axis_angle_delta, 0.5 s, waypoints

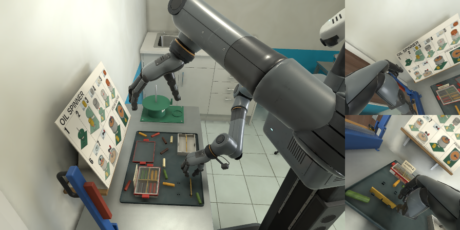R 369 -183 52, 13 -3 -99, 98 -18 14, 13, tips 16 32 123, 25 61 124, 6 61 125, -13 40 66. L 534 -75 537, 0 0 -100, -100 0 0, 96, tips 17 13 122, 29 -106 123, 6 -107 125, -18 -107 121. Camera 592 439 859, -16 -79 -59, -98 18 3

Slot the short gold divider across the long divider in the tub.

right position: 0.4 2.4 -0.1; rotation: 0.99 -0.09 0.12 0.1; gripper: 1.3; thumb: 0.0 0.0 0.0; index: 0.0 0.1 0.0; middle: 0.0 0.0 0.0; ring: 0.0 0.0 0.0
left position: 0.0 0.0 0.0
